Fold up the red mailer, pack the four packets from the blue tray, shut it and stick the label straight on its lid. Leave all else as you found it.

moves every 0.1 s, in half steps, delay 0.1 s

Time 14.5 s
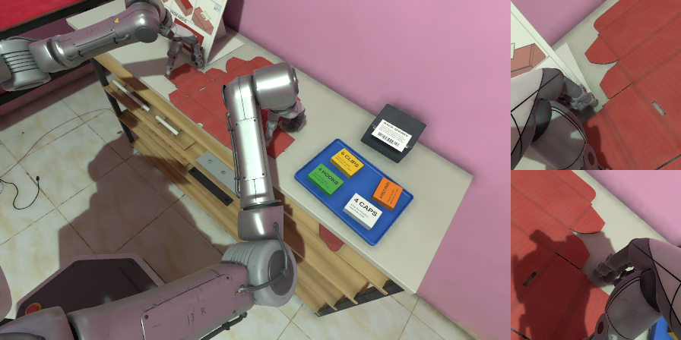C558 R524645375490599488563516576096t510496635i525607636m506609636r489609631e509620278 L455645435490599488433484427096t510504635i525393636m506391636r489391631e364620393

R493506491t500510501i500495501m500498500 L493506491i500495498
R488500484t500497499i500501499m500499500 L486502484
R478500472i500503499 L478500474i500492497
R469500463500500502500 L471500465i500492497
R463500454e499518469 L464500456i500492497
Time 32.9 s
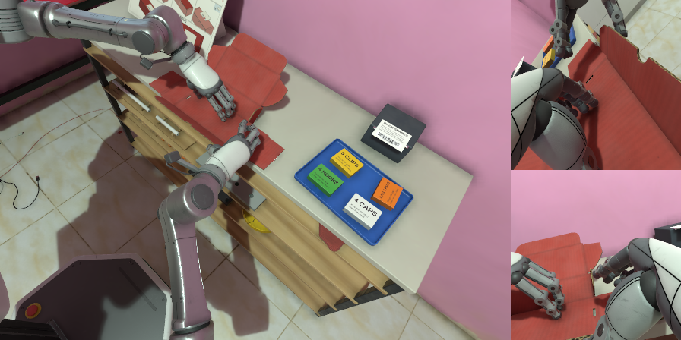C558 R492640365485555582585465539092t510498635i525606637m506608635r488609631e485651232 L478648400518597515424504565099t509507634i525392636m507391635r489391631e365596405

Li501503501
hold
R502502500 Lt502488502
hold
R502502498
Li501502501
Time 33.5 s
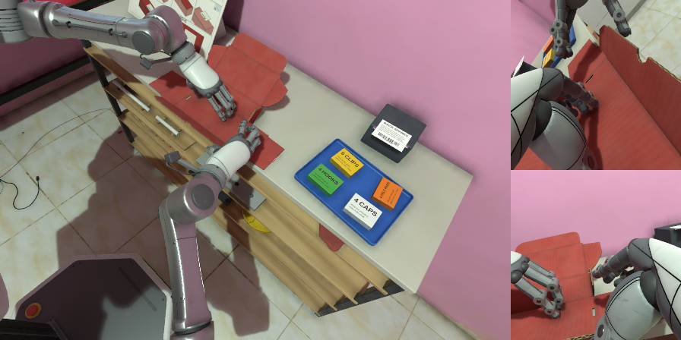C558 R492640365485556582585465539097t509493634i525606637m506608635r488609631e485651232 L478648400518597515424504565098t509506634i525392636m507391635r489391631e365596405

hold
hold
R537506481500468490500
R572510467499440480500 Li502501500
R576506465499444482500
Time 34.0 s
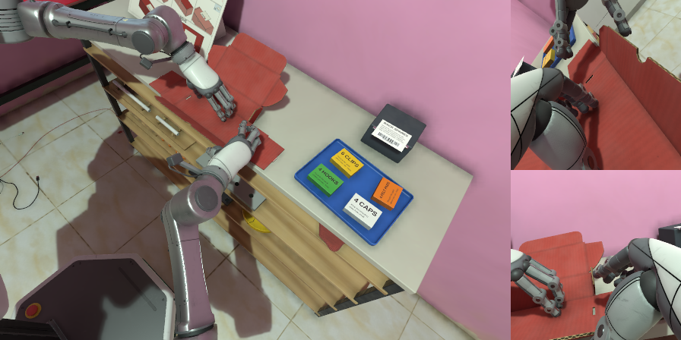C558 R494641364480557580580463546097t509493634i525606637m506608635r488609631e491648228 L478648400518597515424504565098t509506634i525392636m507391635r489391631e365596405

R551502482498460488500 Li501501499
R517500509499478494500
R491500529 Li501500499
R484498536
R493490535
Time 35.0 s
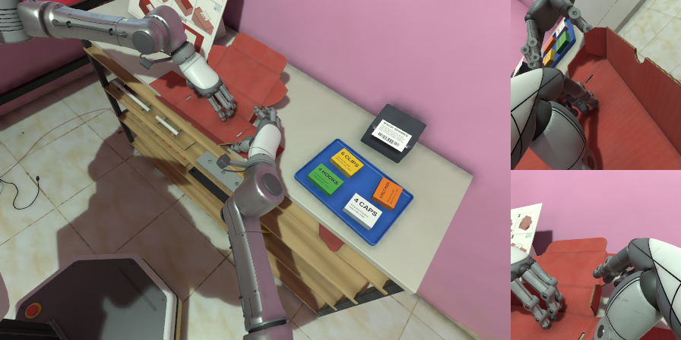C558 R504636372462560570558456569100t509491633i525606637m506608635r488609631e516626233 L478648400518597515424504565098t509506634i525392636m507391635r489391631e365596405

R468496536t501504501
R466506525
R465512519t501504500 Li500499500
R468518509
R472518500
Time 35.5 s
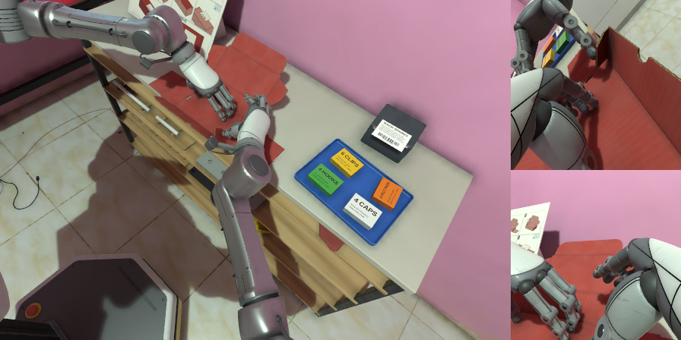C558 R496636381462560570558456569095t510495634i525606637m506608635r488609631e513629242 L478648400518597515424504565098t509506634i525392636m507391635r489391631e365596405

R483512495t500499500
R492506497t500498500 Li501499499
Rt500497500
hold
Rt499496499
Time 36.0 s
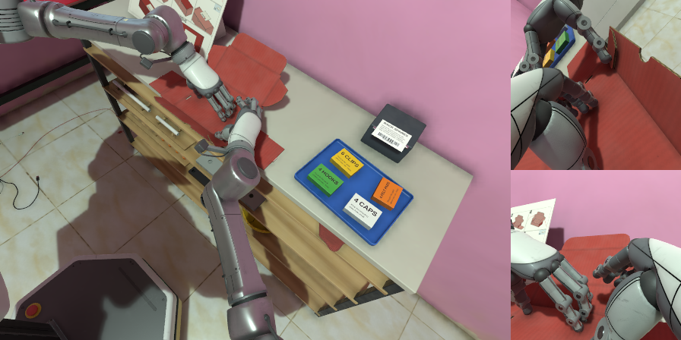C558 R492639381462560570558456569094t510497634i525606637m506608635r488609631e510633242 L478648400518597515425503566099t509506634i525392635m507391635r489391631e365596405

R502500500 Li501499500
R506494503t499495499
R513486506
R531472499t499496499
R549462485
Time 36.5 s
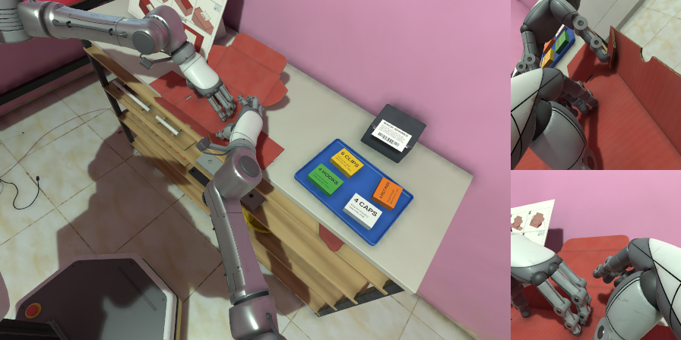C558 R494637381462560570558456569098t509493633i525606637m506608635r488609631e511631243 L478648400518597515425503566098t509506634i525391635m507391635r489391631e365596405

R557462468496500499500t500500501 L499512496
R551468457491504495500t500502501e556426464 L496498497
R522466465470512485500e571388497 L492456499
R493458479447520476500e578352548 L488412500t501491502
R478460484430522469500t500501500e562340595 L481402505498498498500t499505499i499501500
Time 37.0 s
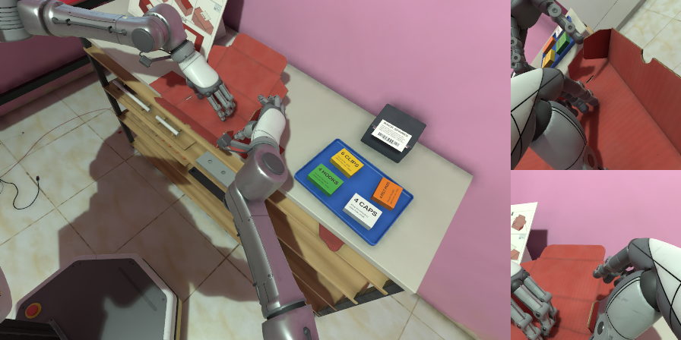C558 R506629374468569565559461571098t509492634i525606637m506608635r488609631e525613237 L478645400518597514425504566090t511497635i526391635m507391635r489391631e364594406

R476468484424522468500e536354621 L474420514494494499500t498510498
R481476489433512476500e513384613 L453442541478478499500t499510498
R486484496448500484500e501414585 L429458570462460498500
R487490504469482491500 L415470582450448498500
R486494510485466494500 L415478582441442499500t500501500
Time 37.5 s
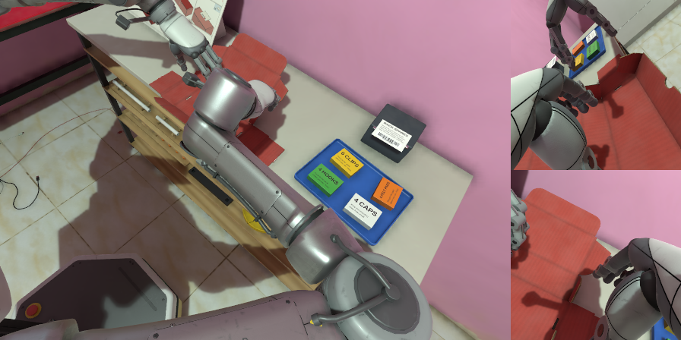C558 R503623369493598519564490577097t509493634i525606637m506608635r488609631e534580261 L467626408518598503415514551097t509505634i525392635m507391635r489391631e352585409

R487498516495450491500 L428486574439438501500t500501500
R486500522502436488500 L444492562441438503500e443496491
R486502526504426484500 L467498542443442505500e462494494
R482502528505420483500 L486502526444446508500
R479502529507418481500e496458524 L498512516444450512500
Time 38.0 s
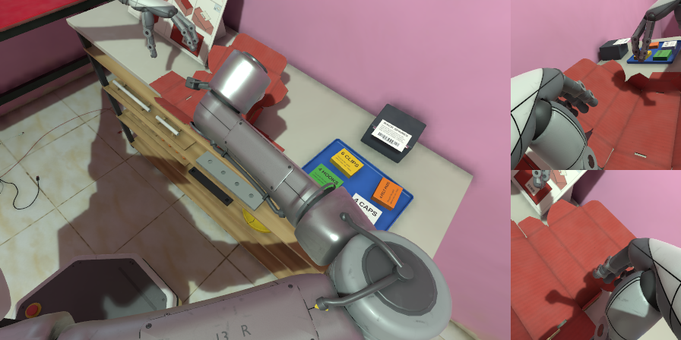C558 R499623374498599510518491598098t509493634i525606637m506608635r488609631e535573263 L450622425527588462404524486099t509506634i525392635m507391635r489391631e332584407

R479502531507418481500 L504520513444450512500
R477502531507420481500 L508526513440448511500
R477504531507426481500 L508534515437448513500
R477502531505438483500 L510538516435448514500
R480504527502450484500 L510542516433446514500
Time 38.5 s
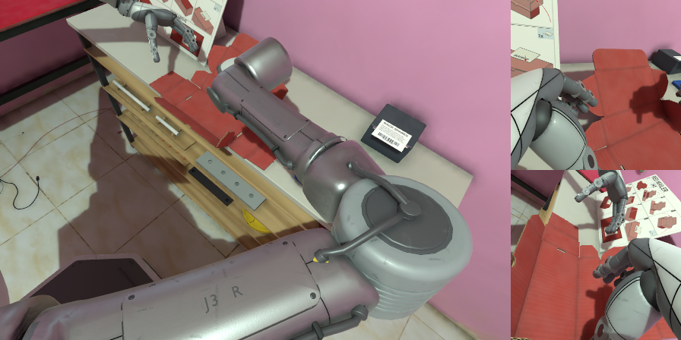C558 R494624383507598516445490583098t509493634i525606637m506608635r488609631e532559272 L452627429544562435422491438099t509506634i525392635m507391635r489391631e331584407

R481504521502464488500 L510544514435448514500
R481508519503478494500 L508542511441452513500
R481530517500490498500 L507526505462470508500e514502504
R481556519
R481584519e478552537 L500498498
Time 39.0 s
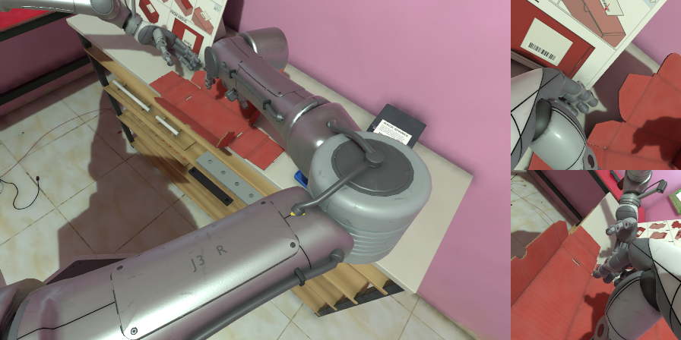C558 R489628390510597520423495563098t509493634i525606637m506608635r488609631e527560283 L455637433567531433455446429099t509506634i525392635m507391635r489391631e333586407

R483594516502500498500e479556531
R489564506
R496524499
hold
hold
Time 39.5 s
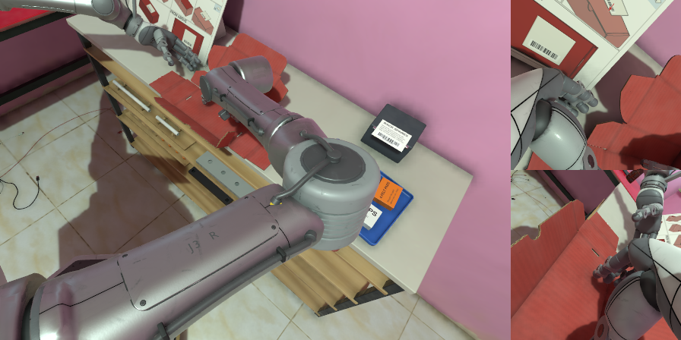C558 R486645394511597520423495563098t509493634i525606637m506608635r488609631e524570289 L456637433568531433455445429099t509506634i525392635m507391635r489391631e333585407

hold
hold
R499498496
R499496496
R499496496
hold
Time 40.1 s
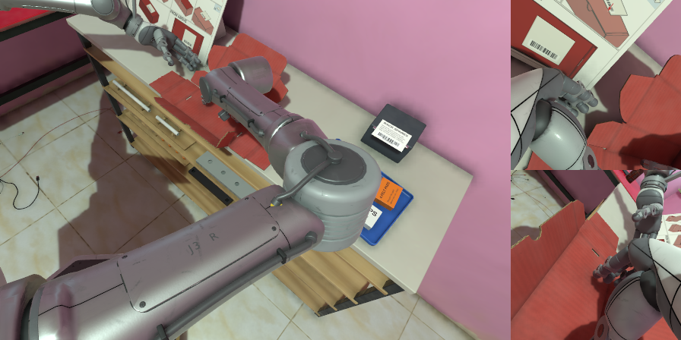C558 R486645394511597520423495563098t509493634i525606637m506608635r488609631e524570289 L455637433567531433455445429099t509506634i525392635m507391635r489391631e333585407

hold
hold
Le505520497
L501498496e502548488
Le501574478
Le506586473
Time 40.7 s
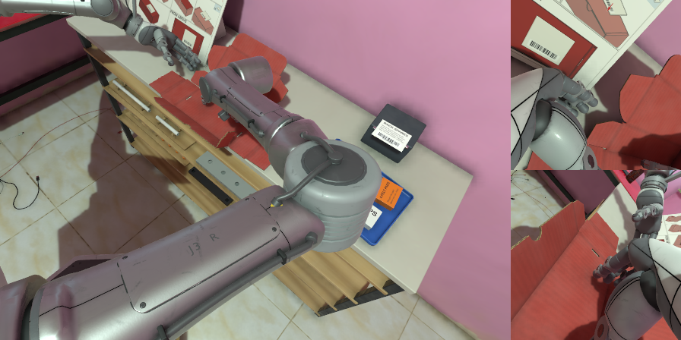C558 R485645394511597521423495563098t509493634i525606637m506608635r488609631e524570289 L456637433567532433455445429099t509506634i525392635m507391635r489391631e332590406

Le511588467
Le522586465
Le530584462
Le541584460
Le549582457
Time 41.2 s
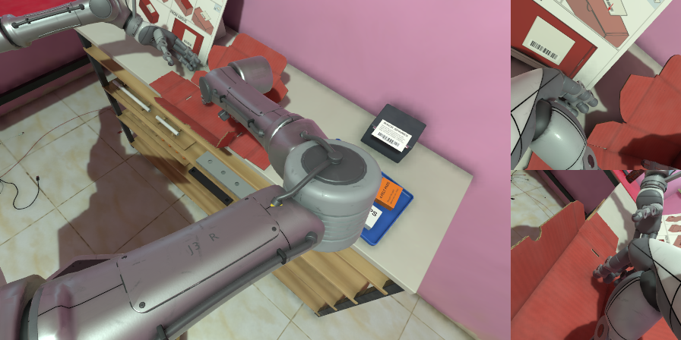C558 R485645394511597521423495563098t509493634i525606637m506608635r488609631e524569289 L455637433568532433456445429099t509506634i525392635m507391635r489391631e335612397

Le558574454
L503496496e568568454
Le576558455
L503498494e560538467
Le530514486
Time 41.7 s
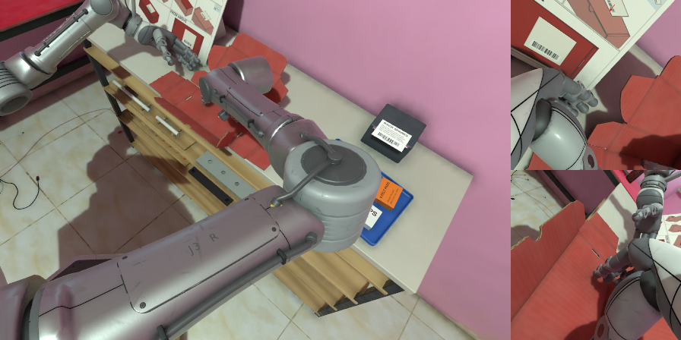C558 R485645394511597520423495563098t509493634i525606637m506608635r488609631e524570289 L455637433568531434456445429099t509506634i525392635m507391635r489391631e350631385

hold
hold
hold
R503512496 L503498492
R507528495 L508498487500498500500
R507530493 L522498475
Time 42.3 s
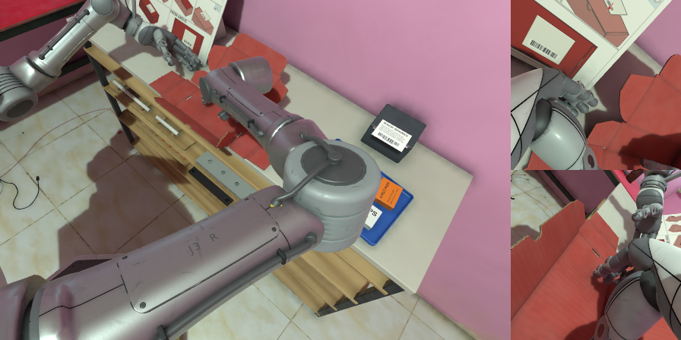C558 R486646394511597521423495563098t509493634i525606637m506608635r488609631e524570289 L456637432568531433455445429099t509506634i525392635m507391635r489391631e353633383

R505522495 L533496467
R505520495t500504501i500504499m500499500 L528496466
Rt500509502i500501500m500498500 L515496468
Rt500509502 L494490461
Rt500509501 L481482455
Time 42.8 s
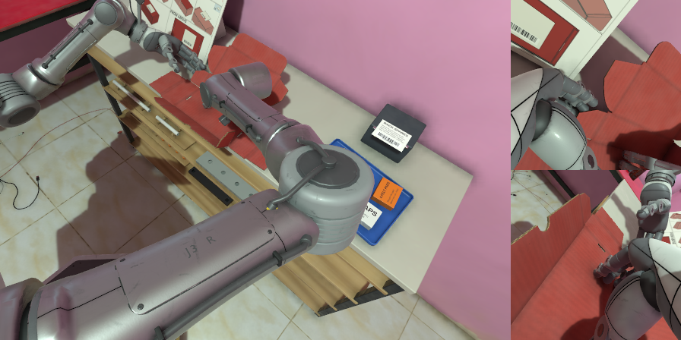C558 R486648393512597520423496563098t509493634i525608636m506608635r488609631e523572289 L461636426568531434456446429099t509506634i525392635m507391635r489391631e355636380

R503518494501498504500t500508501 L485480451
Rt500507501 L504480450
Rt500507501 L523486455i500503501m500502500
Rt500506501i500499500 L536494461
Rt500505501 L541502472i500505502
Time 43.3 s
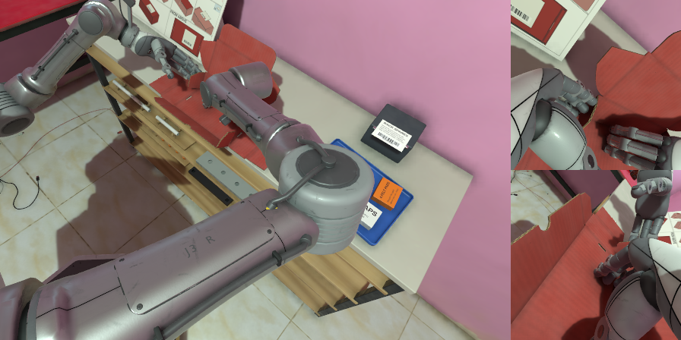C558 R487648393512597520422497563097t509495634i525609636m506606635r488609631e523572289 L460632413569532435457446428101t509506634i524388634m507391635r489391631e351640375

Rt500504501i501500500m500501500 L542508480
Rt500503501 L535512493i500502501
Rt500502500 L529514498
Rm500501500 L518512503i500499500m500499500
Li500498499r500499500
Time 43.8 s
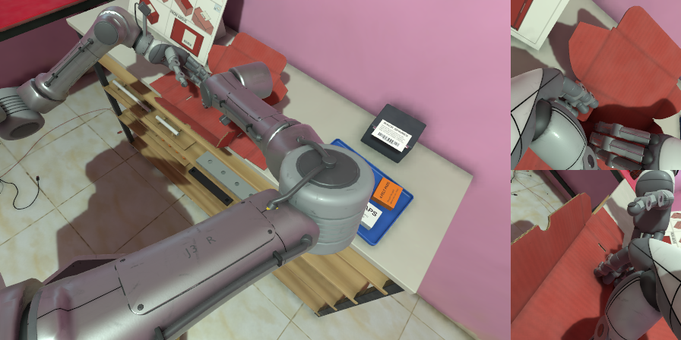C558 R487648393512597520422497563097t509495634i525609636m506607635r488609631e523572289 L468634409568531434456445429098t509506634i525393636m507392635r489391631e358641374

hold
Rt500502501
Ri500501500 Lr500497500
Rt500501501
Rt500502500 L499496496
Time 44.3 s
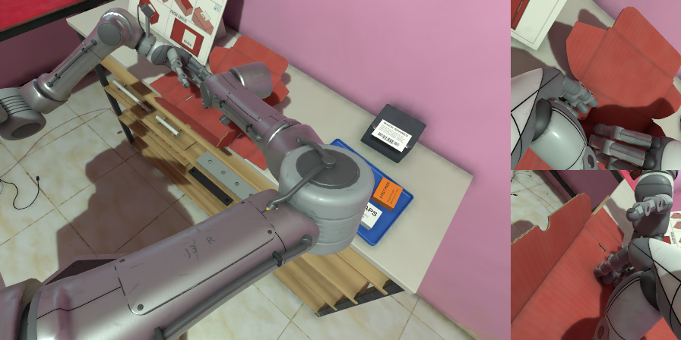C558 R487648393512597520422497563098t509494634i525609636m506608635r488609631e523572289 L470635409568532434456445429099t509507634i525392635m507392635r489392632e359641374

Rt500506501i500498500m500499500 L493488493r500496499
Rt500509501i500497501m500498500 L477470494
Rt500509501 L460456498
Rt500508501i500499500 L442464509504502499500r500500499
Rt500506501 L434484520515504494500r500502500
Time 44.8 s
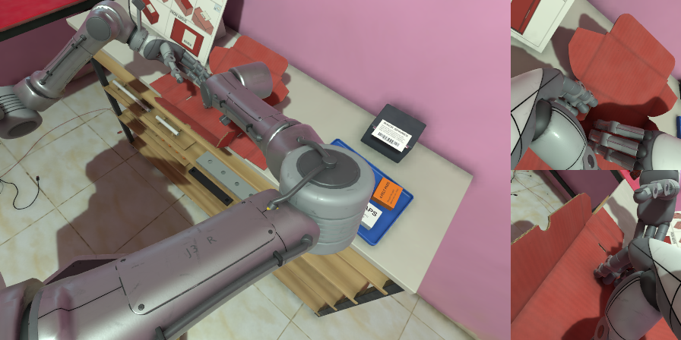C558 R487648393512597520422497563096t509494634i524608636m506606635r488609631e523572289 L465629409568532434456446428099t509506634i525391635m507391635r489389631e355641375

Rt500504501i500499500m500501500 L436510519542506488500
Rt500503501i500501500 L442530507568510482500
Rt500503501i501502500m500502500 L452538497578512478500
Ri501503499 L458542496583512476500
Rt500504501i501501500 L463544492583512474500e438530428
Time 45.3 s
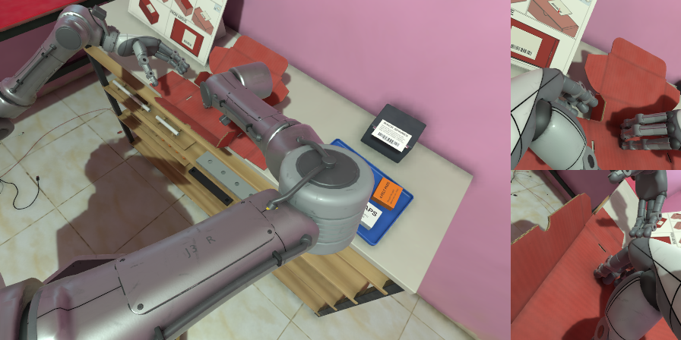C558 R486648393512597520422497563097t509494634i524608636m506607635r488609631e523572289 L448633412569550448447487416099t509506634i525391635m507391635r489391631e337645368

Rt500505501i501500500m500499500 L467542491579512476500e443522435
Rt500507501i500499500 L485532492555508484500e462512458
Rt500507501 L505520491530504490500e489508480
Rt500506501 L528508486513502496500e518510489
Rt500505501i500499501 L543500486e539512496
